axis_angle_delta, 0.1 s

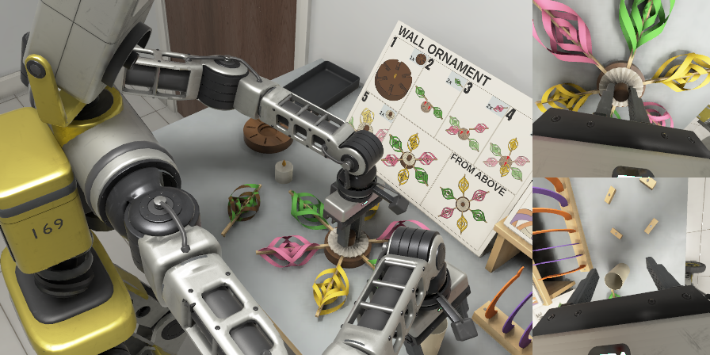R 373 -437 134, 28 -18 -94, -96 -14 -25, 84. L 433 -148 45, 0 -1 -100, -98 -18 0, 25. Base. Camera -127 -742 974, 38 61 -70, 85 -53 0

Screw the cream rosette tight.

right position: 0.0 0.0 -0.1
left position: 0.0 0.1 -0.5; rotation: 0.02 -0.01 -1.00 27.0; gripper: 0.0
